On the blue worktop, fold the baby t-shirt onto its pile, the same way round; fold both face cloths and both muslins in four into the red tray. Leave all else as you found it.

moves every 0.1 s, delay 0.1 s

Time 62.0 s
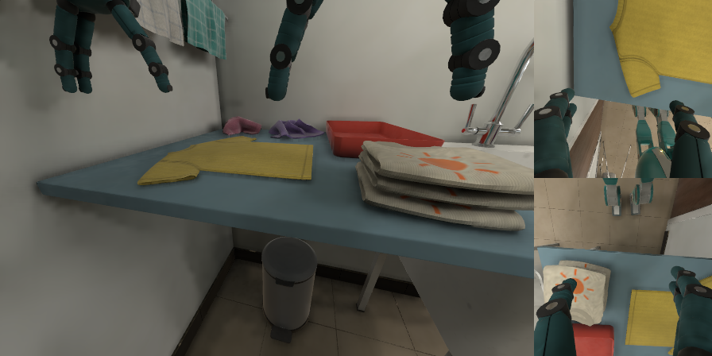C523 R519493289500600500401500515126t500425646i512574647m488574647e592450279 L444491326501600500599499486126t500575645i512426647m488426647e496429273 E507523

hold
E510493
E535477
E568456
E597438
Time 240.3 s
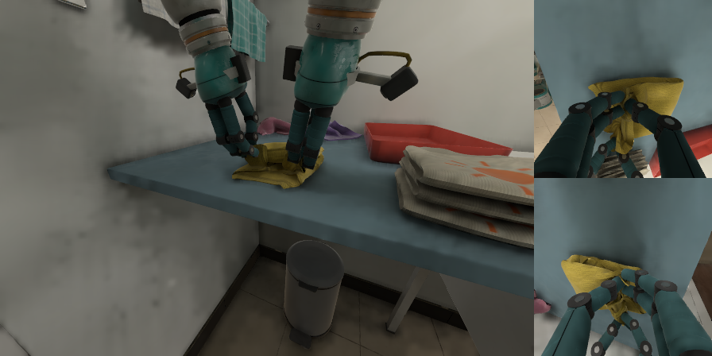C523 R514516315497592539457534416000t500494645i512506647m488504646e588456270 L492517325528594519538471588000t500510646i512495646m488496647e514436256 E517523

R498500496498500501500t500499497i500503498m500504498 L499500496496501502500t500497495i500497498m500496497
R498500495498500501500t500484500i500515500m500517500 L498500496495500502500t500511499i500485500m500484499
R498500495497500501500t500481501i500517501m500519501 L498500496495500502500t500514500i500483501m500482500
R498500495497500501500t500481501i500516501m500518501 L498500496496500502500t500516501i500483501m500483501
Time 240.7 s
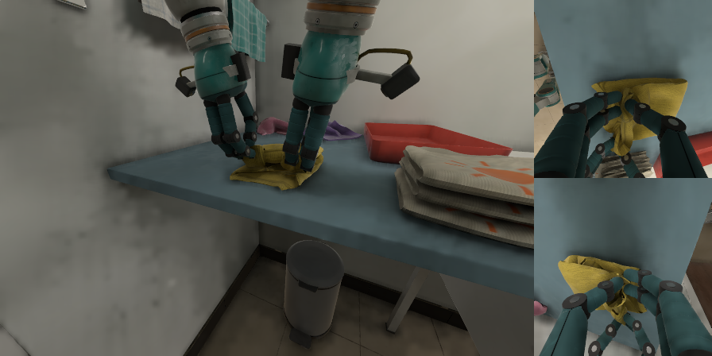C523 R513515313495593536457531415007t500488644i512512646m488512645e588456270 L491517324525596513540478589008t500513644i512488645m488488645e514436257 E517523

R498501495497500501500t500492501i500507501m500508501 L497500495496501502500t500508501i500492501m500492501
R497500494496499502500t500499500m500502500 L497500494495501501500t500502500i500498500m500498500
R497500494496499502500i500499500m500499500 L497500494495500501500
R498500494496500502500t500505499i500496499m500496499 L497500495496500501500i500502500m500501500
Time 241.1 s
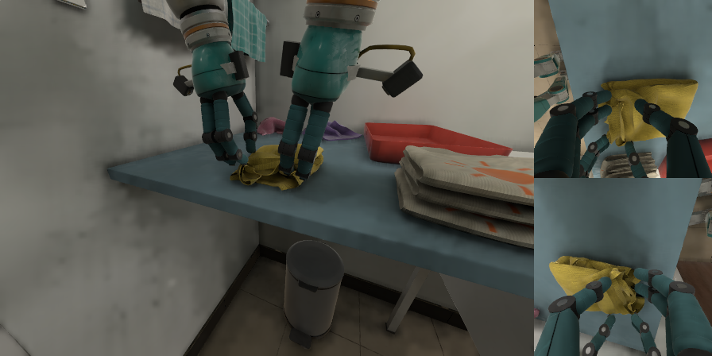C523 R512516310492595530457524413030t500476645i512523647m488523646e588457270 L490517321523597505541486590030t500524645i512477646m488477646e513436258 E517523

R497500494495500502500t500510497i500491497m500492498 L497500494496501501500t500499500
R497500494495500502500t500500501i500499500m500499500 L496500493495501502500
R497500493496499502500t500497501i500502501 L496500493495500502500
R497500493496499501500 L496500494496500501500e497495503
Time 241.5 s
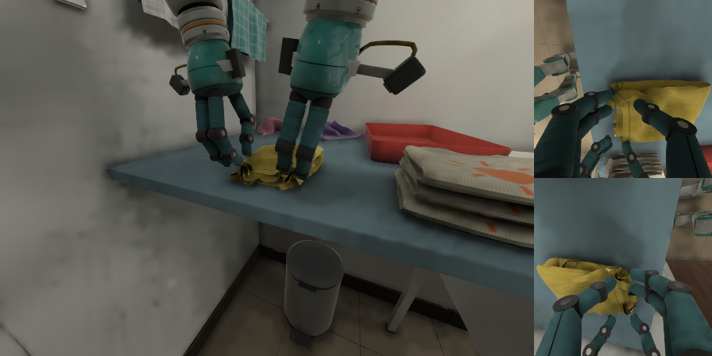C523 R511516307490596525456518412020t500481645i512518646m488519646e588457270 L489517318521598499542492590029t500523645i512478646m488478646e513435258 E517523

Rm500502501 L498500496e498497502
R499499499 L499500499499500500500e500499500
Ri500501500
hold
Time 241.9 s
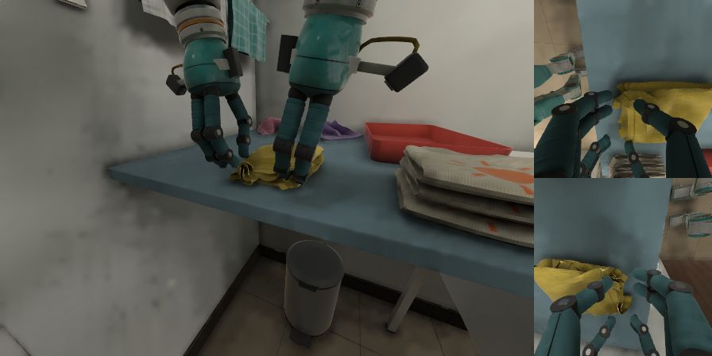C523 R510515306489597522457515411028t500477646i512521647m488522647e588457270 L488517317520598496542495591028t500523645i512478646m488478646e512435259 E517523

R500501500
hold
hold
R500501500
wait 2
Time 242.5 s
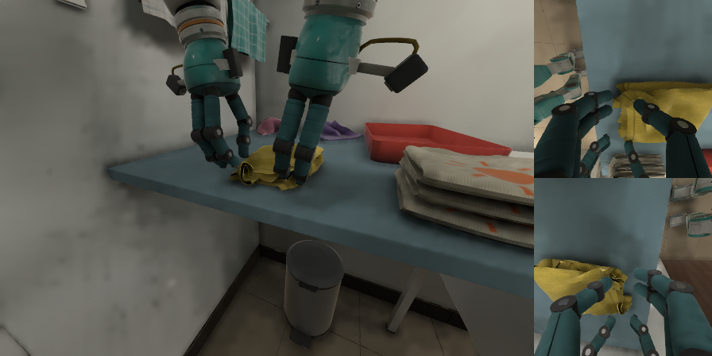C523 R510516306489597522457515411028t500477646i512522647m488522647e588458270 L488517317520598496542495591028t500523645i512478646m488478646e512435259 E517523

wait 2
R500493499499500501500t500494500i500506500m500506500 L499493499499500501500t500506500i500494500m500494500
R500485498497500502500 L498485498
R502479500496500502500 L499479500498501501500
R504478504495500502500e502487497 L500478504
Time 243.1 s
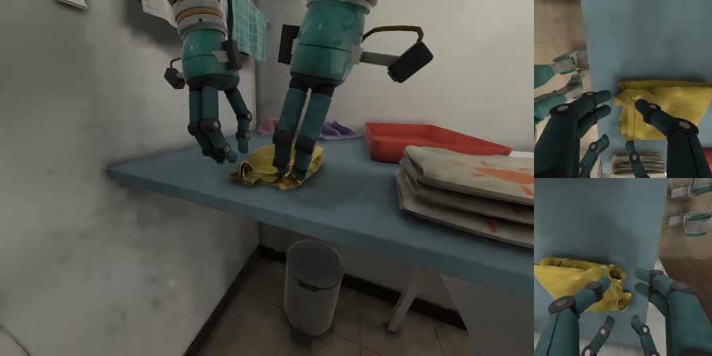C523 R510513305487597520457513411035t500473646i512526647m488525647e589456270 L487514317519598495542496591036t500527645i512475646m488474646e512433258 E517523

R509478513495500502500 L504478513499500501500
R513480521496499502500 L507480522499500502500
R515486526496499502500 L509485528
R516490530496500501500 L510489531499500501500e495509519
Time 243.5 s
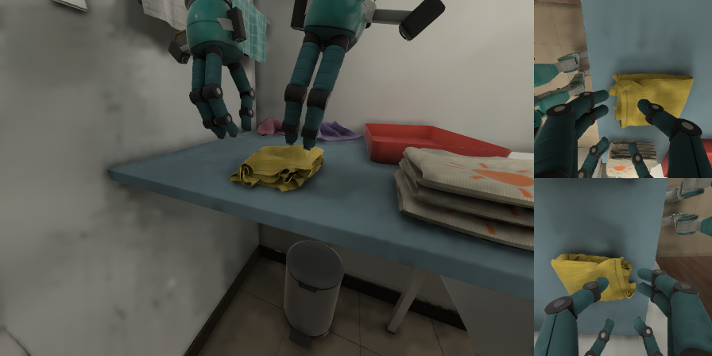C523 R513504310484598513457505410040t500471646i512528647m488528647e590453268 L489505322517598493543499590040t500529645i512472646m488472646e510430261 E517523

R515495529497500500500 L510494530500500501500
R514498527498500499500 L510499527500500501500
R514498527e491497503 L510498527501500501500
R514502526499500498500 L510502527501500501500
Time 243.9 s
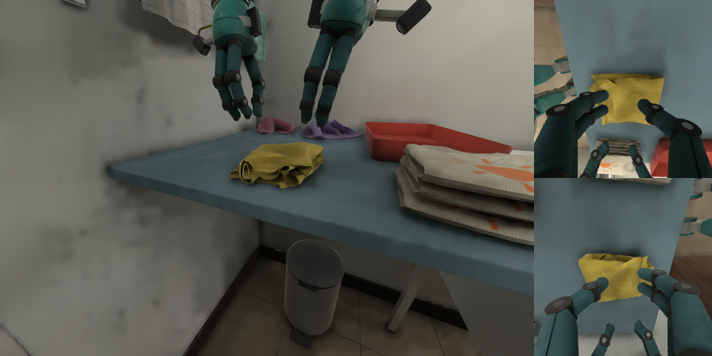C523 R521500323483598508458500409040t500471646i512528647m488528647e587452270 L494501336515599492543501590040t500529645i512472646m488472646e507433271 E517523

R514502528500500498500 L511502530
R514504527500500498500 L511504529501500501500e493517519
R511502523500500498500 L509502523e494514516
R508502516500500498500 L507502516e494509513
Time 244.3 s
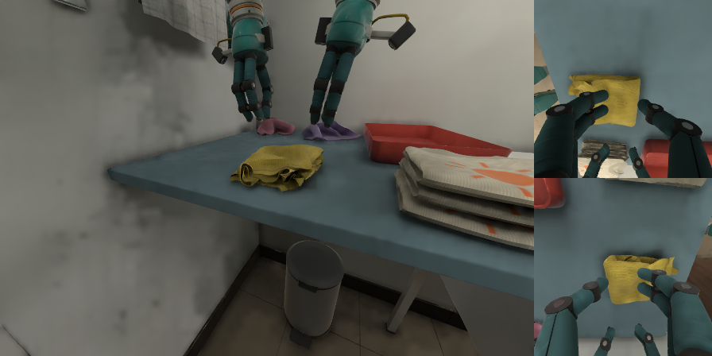C523 R526502333485599506458500409040t500471646i512528647m488528647e583454272 L498503347514599493543500590040t500529645i512472646m488472646e504438278 E517523

R504502508 L503501509e496504507
R501499503 L501499503
hold
hold
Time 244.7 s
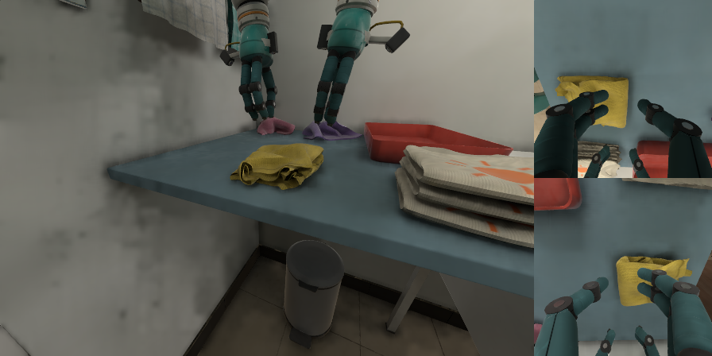C523 R529502338487599506458500409040t500471646i512528647m488528647e580453273 L500503351514599493543500590040t500529645i512472646m488472646e502440281 E517523

R498504501499500501500t500501500i500499500m500499500 L502504500499500501500t500497500i500503500m500503500
R496507503498500501500t500506499i500495499m500495499 L503508500498500501500t500494499i500504499m500504499
R495512505496500502500t500503500i500497500m500497500 L503512500496500501500t500497500i500502500m500503500
R494514505496500503500t500507499i500494499m500494499 L504514500495500501500t500493498i500505499m500505499
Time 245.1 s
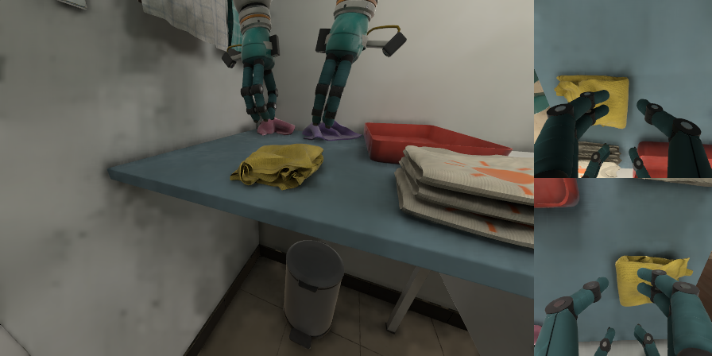C523 R528504339485599504458498409035t500474645i512526647m488526646e577455274 L501505351513599491543502590034t500526645i512475646m488474646e502442283 E517523

R494516505495500503500t500499500i500500501m500500501 L504516500494500501500t500486495i500511497m500511497
R495516504495500503500i500501500m500501500 L504517499494500502500t500502501i500500501m500500501e496517509
R496517503496499503500 L503517499495501502500e497518508
R497516502497499502500 L503517499496501501500t500509503m500494502
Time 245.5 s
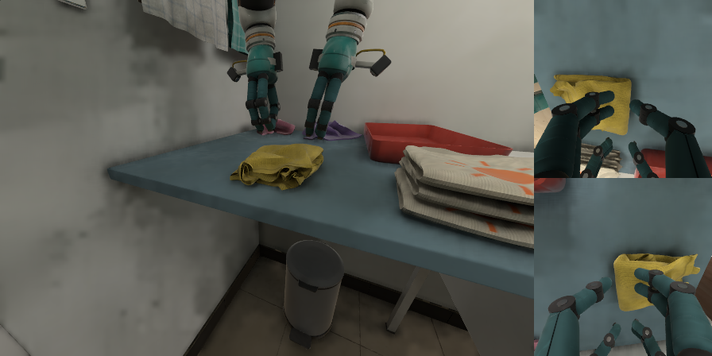C523 R525510340481598497458490410032t500475645i512524647m488524647e573459276 L502511351510598484543510590019t500517642i512481645m488481645e500447286 E517523

R497517501498500501500 L502517500
R497516501 L502517500
R498517501 L501518499
R499517500 L501517499
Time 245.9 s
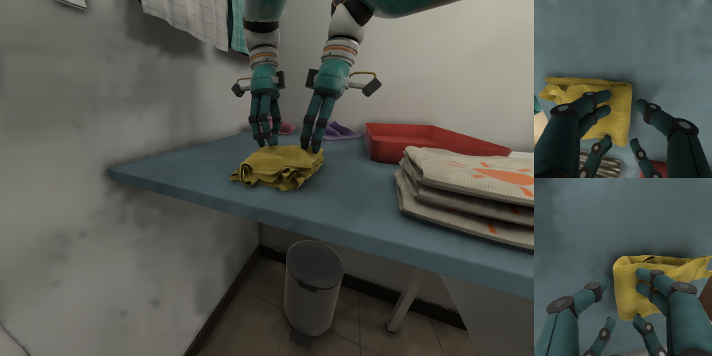C523 R524518341479598494459486410034t500474645i512525647m488525647e569464277 L503520350509598480543514589033t500526645i512476647m488475647e500453288 E517523

R500514500 L500514499
R500510500 L500510499
L500506500i500499500
hold
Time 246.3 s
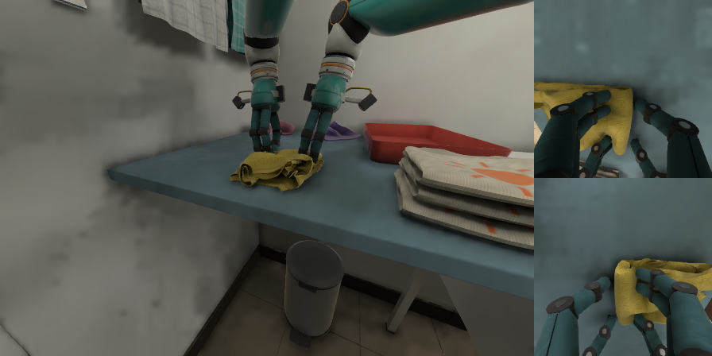C523 R524523341479598494459486410034t500474645i512525646m488525646e569467277 L503524350509598480543514589033t500526645i512476646m488476646e500456288 E517523

R500505501
Ri500501501 Li500498500
Lm500498501
Ri500501502
Rt500503500i500498501m500497500 Lt500497501i500502501m500503501
R499504499t500504500i500497501m500496500 L500504499t500496500i500503501m500504500
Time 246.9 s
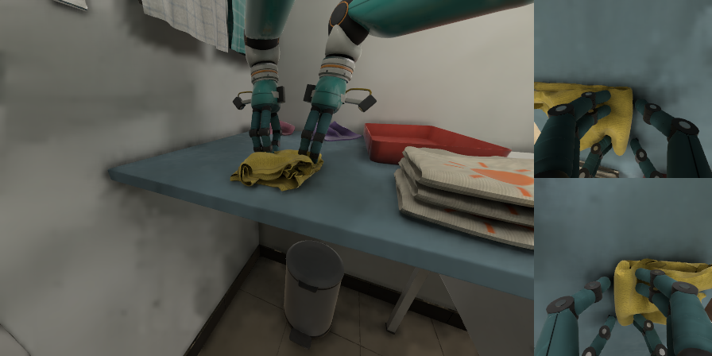C523 R524523341479597494459485410034t500474645i512525646m488525646e569467277 L504524350509598480543514589033t500525645i512475646m488475646e500456288 E517523

R499505498i500496501 L499504498t500496500m500505500
R499505498t500504501i500496501m500496501 L499504497t500495500i500504501m500505500
R499505498t500504501i500497501m500497501 L499504497t500495500i500504501m500505500
R499505498t500505500i500497501m500496501 L499504497t500495500i500504501m500504500
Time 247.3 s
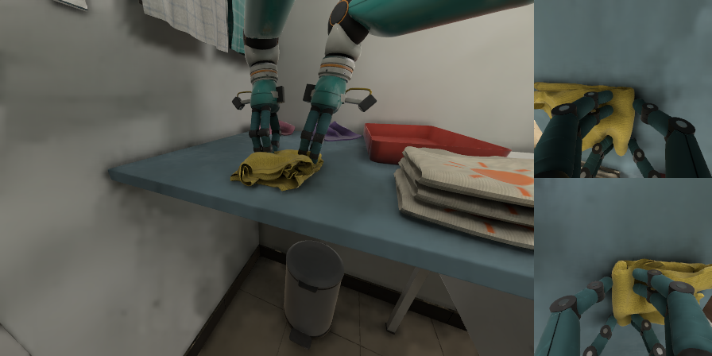C523 R523523340479598494459486410026t500478645i512520646m488521646e570467277 L503524349509598480543514589025t500522645i512479646m488480646e500455288 E517523

R499505498t500506500i500497501m500496501e504498499 L499504497t500495500i500504501m500504501
R498505498t500506499i500497501m500496500 L499504497t500495500i500504501m500504501
R498505498t500506500i500498501m500496500 L499504497t500494500i500504501m500504501
R499506497t500506500i500497501m500495500 L499505497t500494500i500504501m500505500
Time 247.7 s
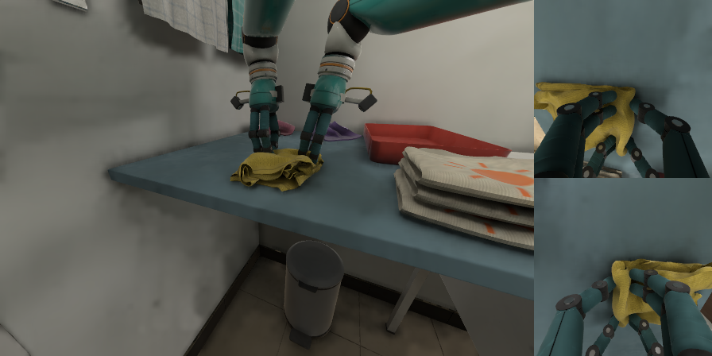C523 R522523339479598494459486410014t500484646i512515645m488515646e571466277 L502524348509598481543514589015t500516646i512485646m488485647e502455286 E517523

R498505497 L499505497t500494500i500504500m500506500
R498505497t500507499i500498501m500496500 L499505497t500494499i500505500
R498506497t500502499i500498501m500496500 L499505497t500498499m500506500
R499506498i500498501m500495500 Li500504501m500506500
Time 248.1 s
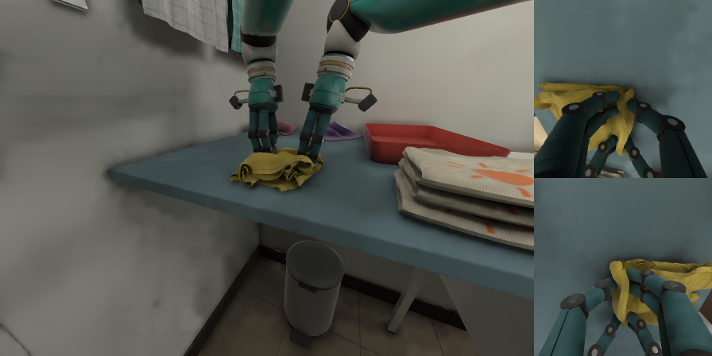C523 R522522338479598495459486410009t500486647i512512645m488512646e572466276 L502524347509598481543514589008t500514647i512489646m488489647e502455285 E517523

Li500504500m500506499
Ri500498501m500495500 Li500505500m500501499
Rm500495500 L500506499i500505500
Ri500498502m500499500 Lt500491497i500504499m500506498
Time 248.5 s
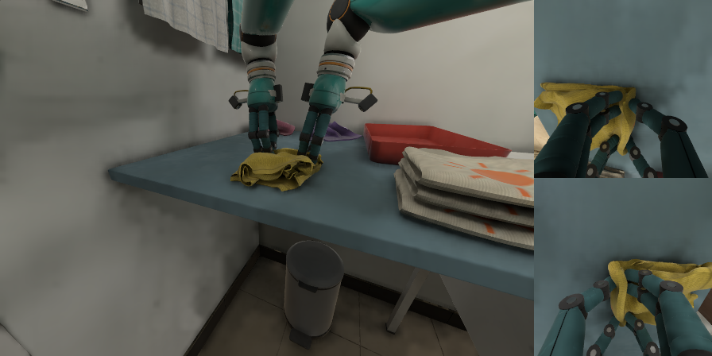C523 R522522337479598495459486410008t500483647i512509645m488509647e573466276 L502524346509598481543513589008t500516647i512492647m488491647e503455285 E517523

Ri500498501 Lt500480491i500512494m500515494
Ri500502501m500498499 Lt500470483i500520489m500522489
Rt500515494i500494497m500490496 Lt500469481i500522488m500523488
Rt500526487i500486493m500481491
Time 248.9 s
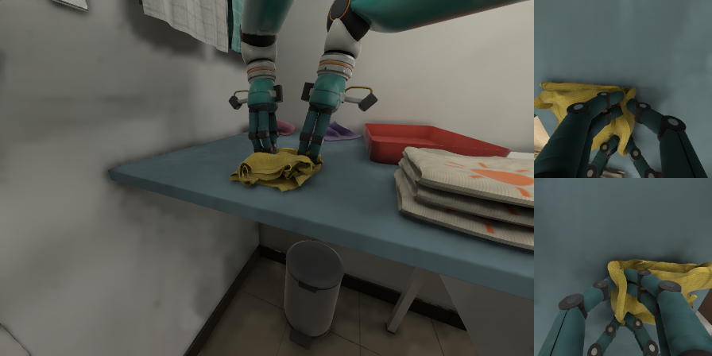C523 R522522337479598495459486410008t500483647i512509646m488509647e573466276 L502524346509598481543513589001t500512645i512494645m488494646e503455285 E517523

Rt500533480i500479489m500475487 Lt500472483i500520489
Rt500530482i500480490m500477488
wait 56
R500500499 L499499500500500500500
R500493499501500499500 L499492499501500499500e502491497
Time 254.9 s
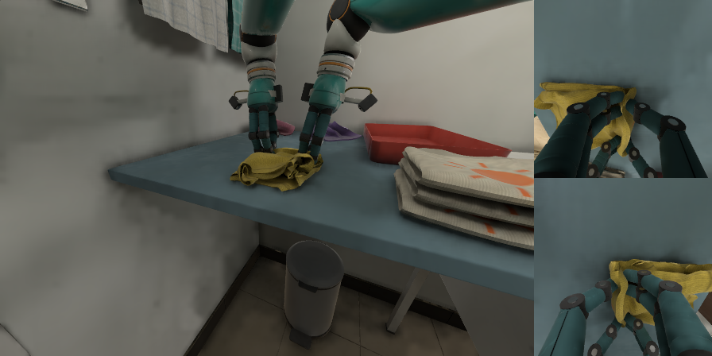C523 R522523337479598495459486410002t500487645i512508644m488506646e573466276 L502524346509598481543513589000t500511644i512494645m488494646e503455285 E517523

R499484499502500499500 L499482499502500499500e503486494
R499475498503501499500 L499474498503499499500e504485491
R499470497505501498500 L499471497504499498500t500473484e505484488
R499472497505500497500 L499472497505500498500e505483488
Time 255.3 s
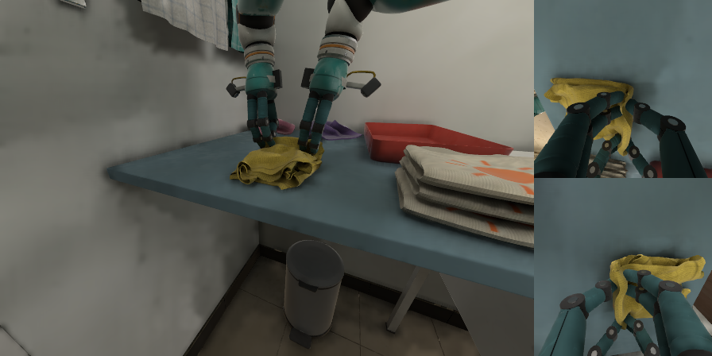C523 R521515337480598498458490410002t500488645i512508644m488506646e575462275 L502516346511598483543510590000t500511644i512494645m488495646e504449282 E517523

R499473497505500497500 L499472497506500498500
R499473497506501498500 L499472497506499497500
R499472497506501498500 L498472497506499497500
R499472498506501497500 L499473497505500497500
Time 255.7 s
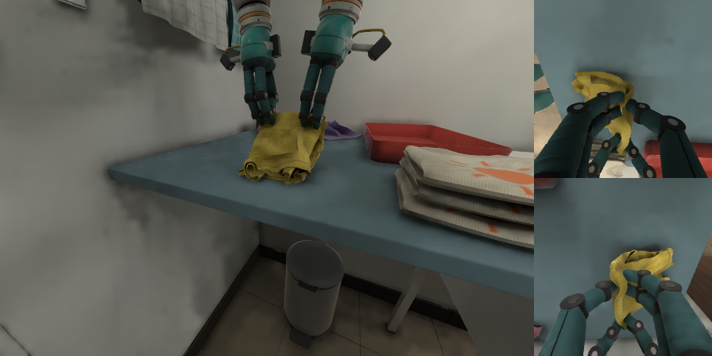C523 R521503335484599506458499409002t500487645i512507644m488506646e578454274 L501504345515599492543501590000t500511644i512494645m488495646e507442276 E517523

R499473498506500497500e502480496 L499473498505500498500
R499472499506500497500 L499472499506499498500
R500472499505501498500 L500472499506499497500e501484490
R500473500505501498500 L500473500505500497500e499485493
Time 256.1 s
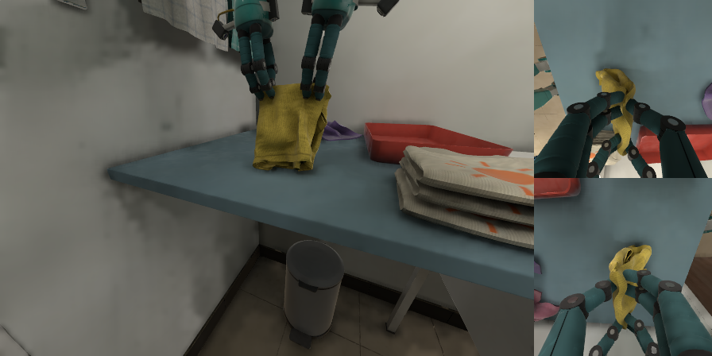C523 R521490335489598516457509410002t500487645i512507644m488505645e579446272 L501492344519598501542491590000t500511644i512494645m488495646e508437271 E517523

R500473501505500498500e499489497 L500473501505500498500e498486493
R500473503505500497500e496485497 L500473502505499498500
R502474503505501497500e497484496 L501474502505499497500
R502470504506501498500e497482495 L501471503506499497500
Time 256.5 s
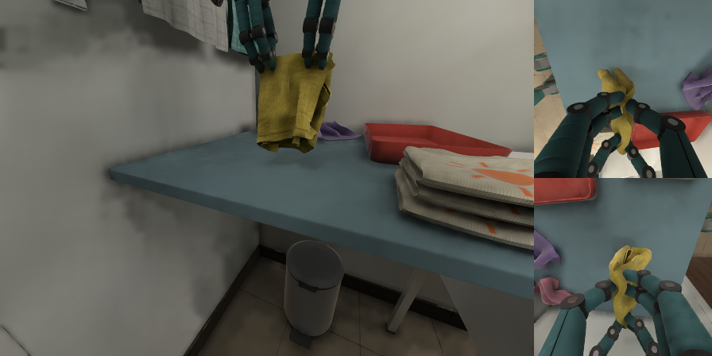C523 R521479335492597523457517411002t500487645i512507644m488505645e578440271 L501480344522597509541483590000t500511644i512494645m488495646e507431268 E517523

R502472504506501498500e497484495 L502472504505500498500
R502474505505500497500 L502474505505500498500
R502479504504500498500 L501479504504499498500
R501484503503500499500 L501484503503499498500
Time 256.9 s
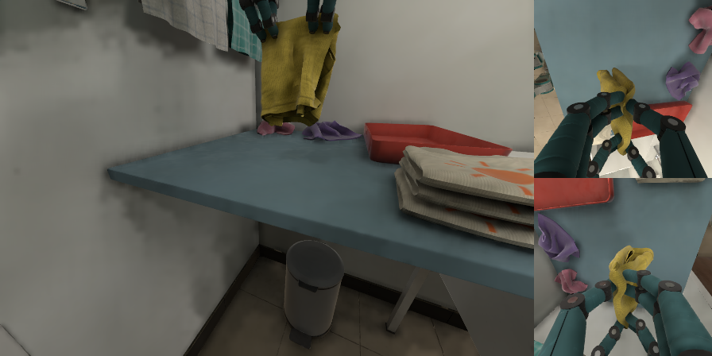C523 R522465337497595531457527414002t500487645i512507644m488505645e575431269 L502466346527595518539473588000t500511644i512494645m488495646e505425266 E517523

R501492502502501499500 L501492502
hold
hold
hold
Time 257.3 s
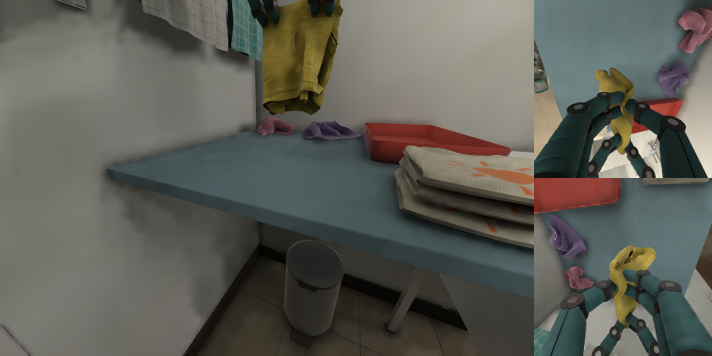C523 R522461338498594534457529415002t500487645i512507644m488505645e575430269 L502463347528594519538471588000t500511644i512494645m488495646e505424266 E517523

hold
hold
L500501500
hold
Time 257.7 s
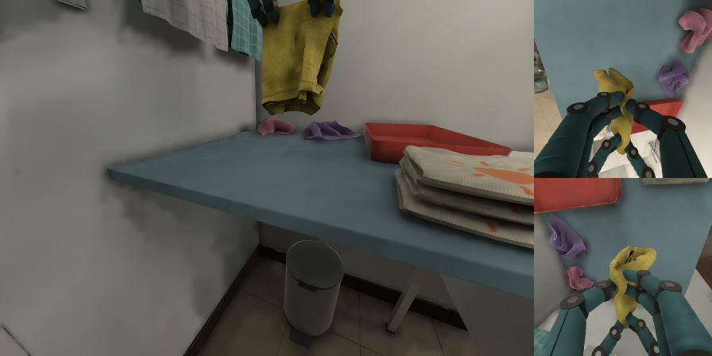C523 R522461338498594534457530415002t500487645i512507644m488505645e575430269 L502463347528594519538471588000t500511644i512494645m488495646e505424266 E517523

hold
hold
hold
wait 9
B500498500
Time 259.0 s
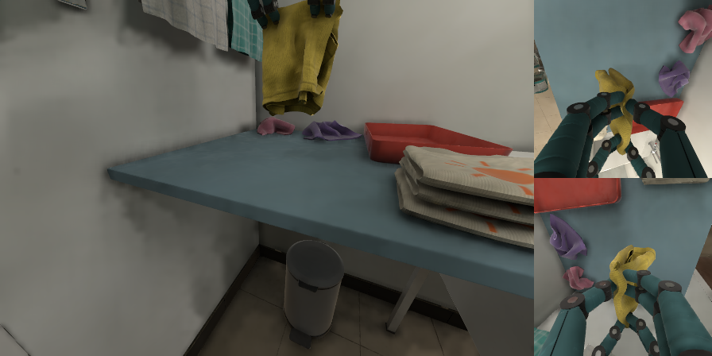C523 R522462338498594534457529415002t500487645i512507644m488505645e575430269 L502463347528594519538471588000t500511644i512494645m488495646e505424266 E517523

B498495500
B496491500
B494486500
B493481500
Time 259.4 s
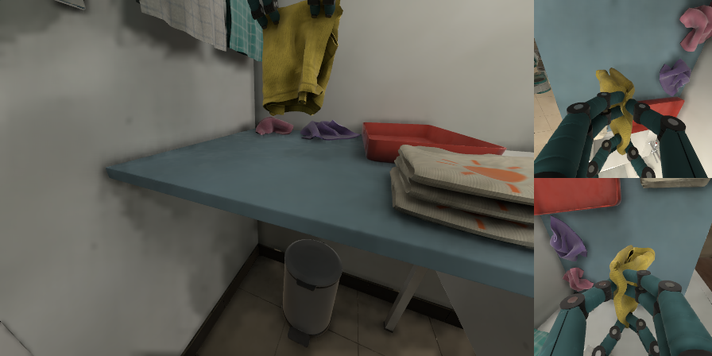C523 R522462338498594534457529415002t500487645i512507644m488505645e575430268 L502463347528594519538471588000t500511644i512494645m488495646e505424266 E517523

B491477500
B489473500
B488470500
B487468500
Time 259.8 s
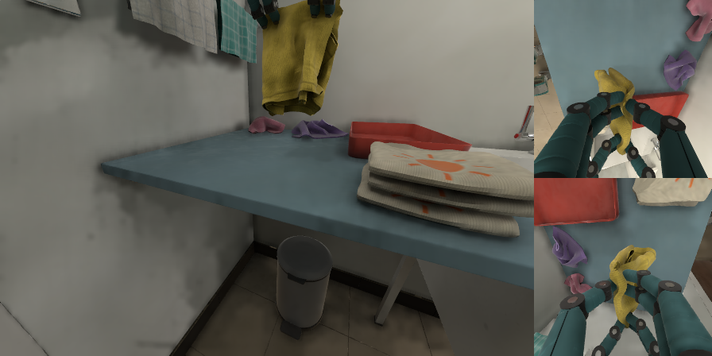C523 R522462338498594534457529415002t500487645i512507644m488505645e575430269 L502463347528594519538471588000t500511644i512494645m488495646e505424266 E517523

B487466500
B486465500
B485464500
B485463500
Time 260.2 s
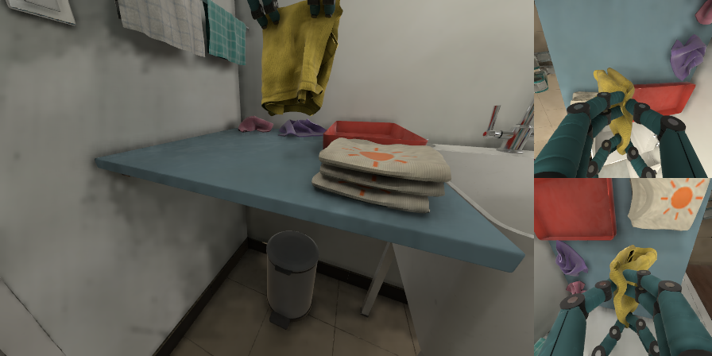C523 R522462338498594534457529415002t500487645i512507644m488505645e575430268 L502463347528594519538471588000t500511644i512494645m488495646e505424266 E517523

B485463500
B486463500
B486464500
B487466500
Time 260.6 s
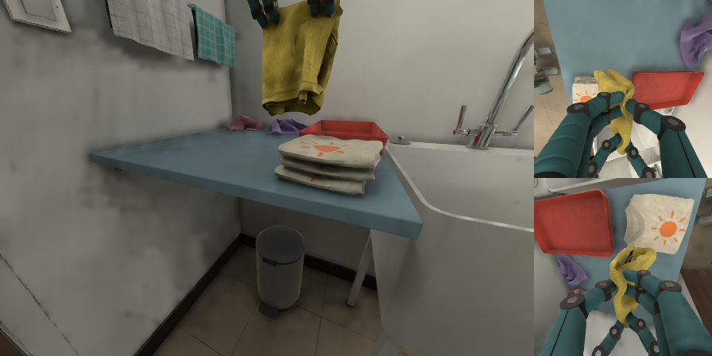C523 R522462338498594534457529415002t500487645i512507644m488505645e573430270 L502463347528594519538471588000t500511644i512494645m488495646e503424267 E517523

B488469499
B489472499
B490476500
B491479500
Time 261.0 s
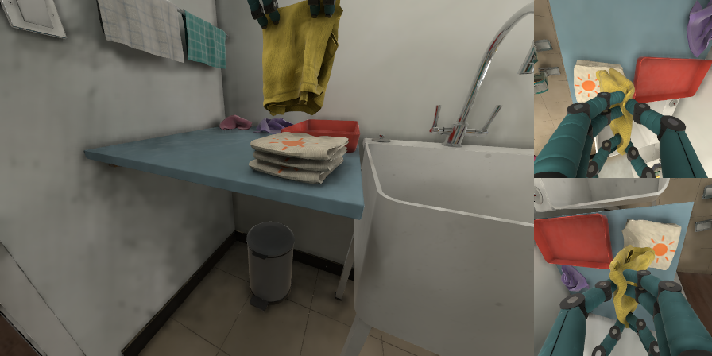C523 R522462338498594534457529415002t500487645i512507644m488505645e573430270 L502463347528594519538471588000t500511644i512494645m488495646e504424267 E517523

B493483500
B495487500
B497492500
B498496500
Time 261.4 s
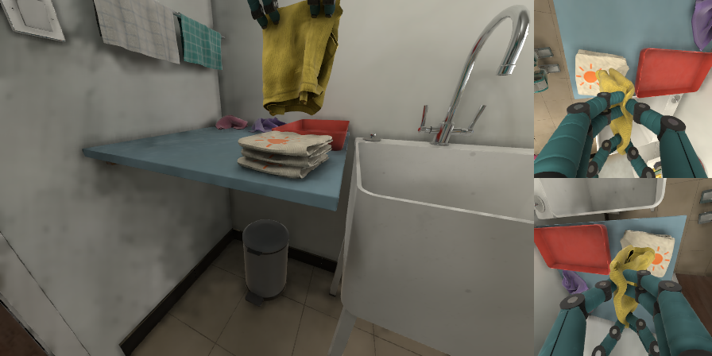C523 R522462338498594534457529415002t500487645i512507644m488505645e574430269 L502463347528594519538471588000t500511644i512494645m488495646e504424266 E517523

hold
hold
hold
hold
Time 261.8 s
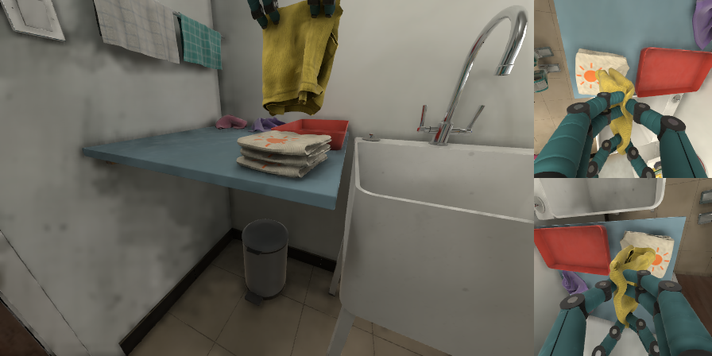C523 R522462338498594534457529415002t500487645i512507644m488505645e575430269 L502463347528594519538471588000t500511644i512494645m488495646e505424266 E517523

hold
hold
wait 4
R502500504 L502500504
R504500508501501500500 L504500509501501500500
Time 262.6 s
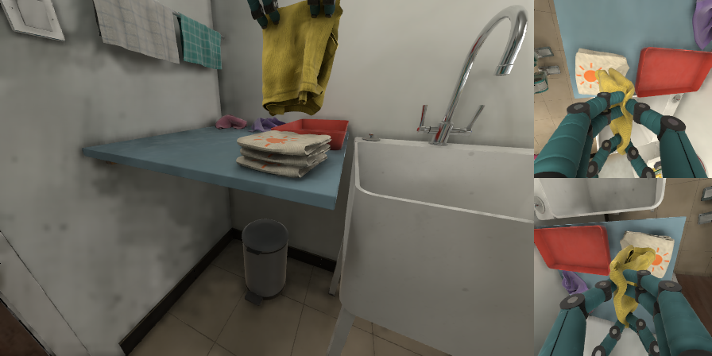C523 R522462339498594534457529415002t500487645i512507644m488505645e574430269 L503463348528594519538471588000t500511644i512494645m488495646e505424266 E517523

R507501512501502499500 L507501514501502499500
R509501515502503499500 L509501517502502499500
R509501516502503499500 L509502518502503499500
R509502515502503499500 L509502517502503499500
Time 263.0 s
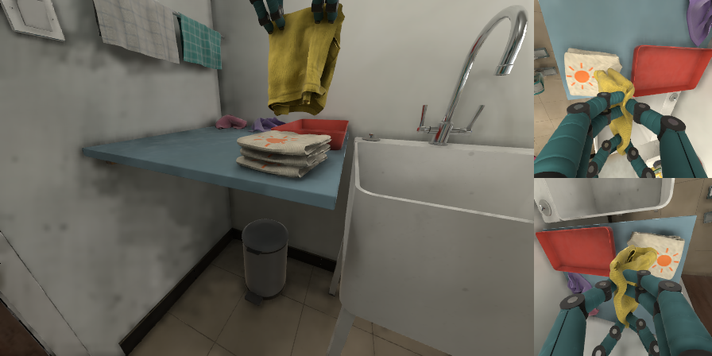C523 R525462344500594535455531417002t500487645i512507644m488505645e573431269 L506464353529594520540469586000t500511644i512494645m488495646e503425270 E517523

R509503515502503499500 L509503517502502499500
R509503515502503499500 L510503517502502499500
R509503514502503499500 L509503517501503499500
R508504513502503499500 L509504516502503499500
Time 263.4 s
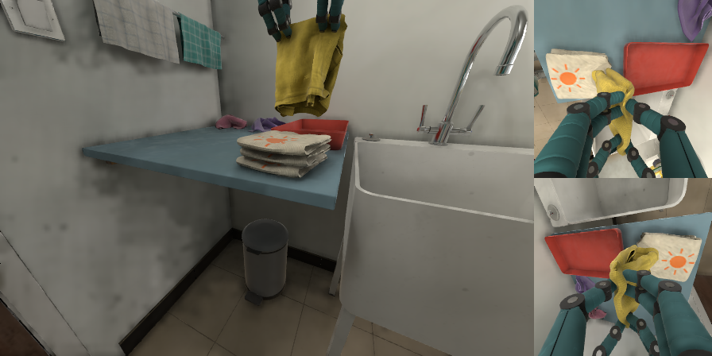C523 R530463351503593538451534420002t500487645i512507644m488505645e570432271 L511465362531593521544467583000t500511644i512494645m488495646e499427277 E517523

R508505514502503499500 L509505516502502499500e492501510
R509506514502503499500 L510506516502502499500
R510508513502503499500 L510508516503503499500
R508512512502502499500 L510512514503503498500
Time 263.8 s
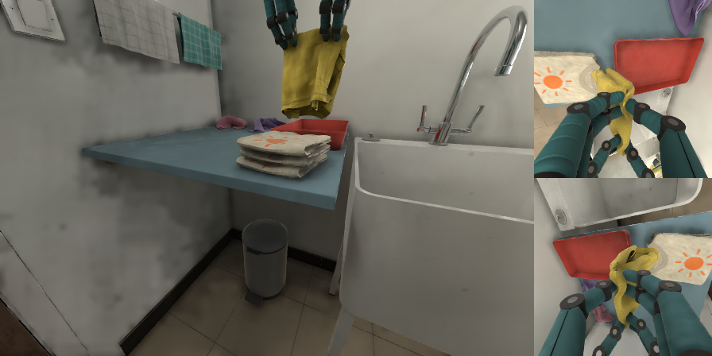C523 R534466357506592540448537423002t500487645i512507644m488505645e568434272 L515468368533592522547464581000t500511644i512494645m488495646e496429282 E517523

R505514507502502499500 L505513508
R501515500502502499500 L501515501501501499500
R497516494 L497516495
R495516490e512504498 L495516491
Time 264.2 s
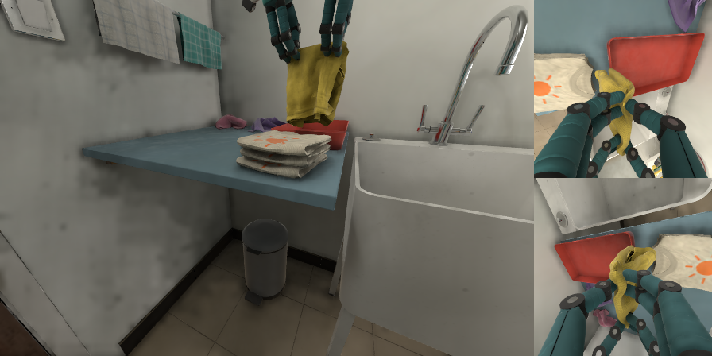C523 R535472358508591542447539425002t500487645i512507644m488505645e569437273 L516473370535591523548461579000t500511644i512494645m488495646e497432283 E517523

R494514489e511501497 L494514489
R493511488 L493511488501500500500
R491509486500500500500 L491508486
R491507485501500500500 L491507485
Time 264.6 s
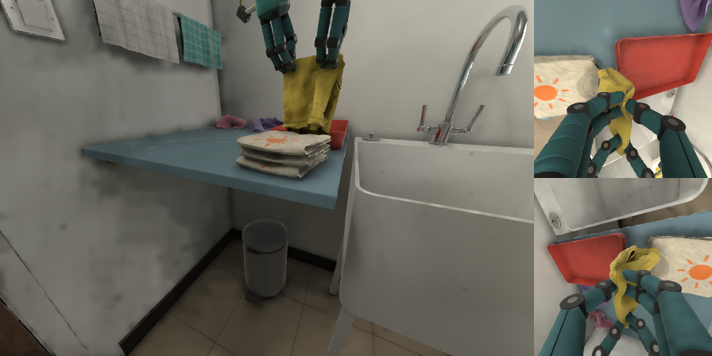C523 R531478353508590542447540425002t500487645i512507644m488505645e575438272 L513479364535590524547460579000t500511644i512494645m488495646e503433277 E517523

R490506483 L490506483500500499500e509498486
R489505482 L489505483e508497486
R491502484 L490502485e507498488
R493502489500500499500 L494502489500500500500e505499492
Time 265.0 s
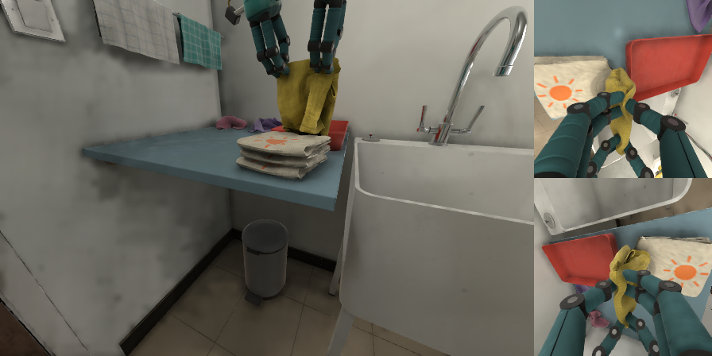C523 R527480346508590543447540426002t500487645i512507644m488505645e577438270 L508482357536590525547459578000t500511644i512494645m488495646e506434271 E517523

R496501494 L497500494e502499496
Le500499498
hold
hold
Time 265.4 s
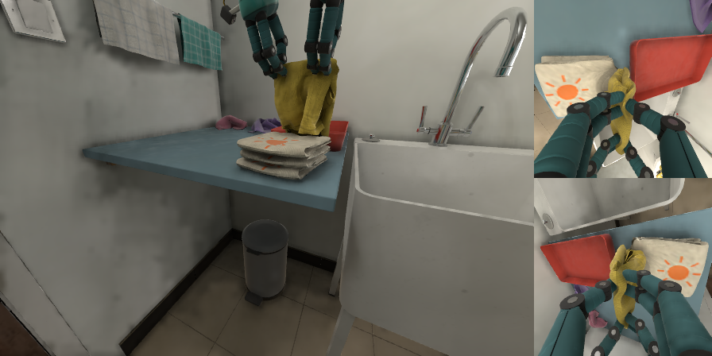C523 R526481344509590543447541426002t500487645i512507644m488505645e577438270 L508482356536590525547459578000t500511644i512494645m488495646e507433270 E517523

hold
hold
hold
R500499500 L499500501
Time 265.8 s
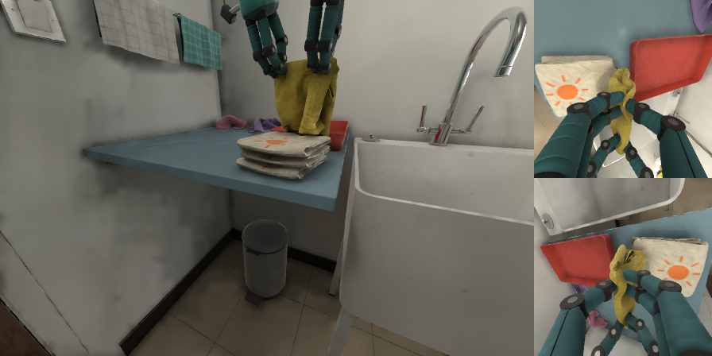C523 R526481344509590543447541426002t500487645i512507644m488505645e577438270 L508482356536590525547459578000t500511644i512494645m488495646e507433270 E517523

hold
hold
hold
hold
